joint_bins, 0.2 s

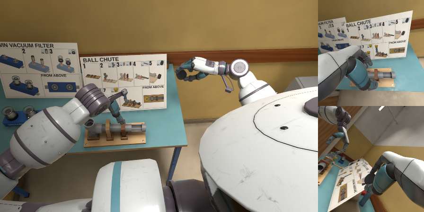R joints 30 32 -22 99 101 -52 -64, 666 -66 1046, 31 63 -71, 18 70 69, 27, tips 23 23 153, 22 87 155, 9 56 78. L joints 25 63 -30 134 46 -80 78, 485 242 1012, -11 -33 -94, -93 -30 22, 61, tips 21 -17 153, 30 -98 154, 5 -99 155. Torso joints 569. Base. Camera -41 171 1803, 57 -11 -81, -12 -99 5

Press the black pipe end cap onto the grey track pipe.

129 131 126 133 131 114 107 27 128 128 128 128 128 128 128 128 128 128 128 128 128 128 128 128 131 128 128 128 128 128 128 128 128 128 128 128 128 128
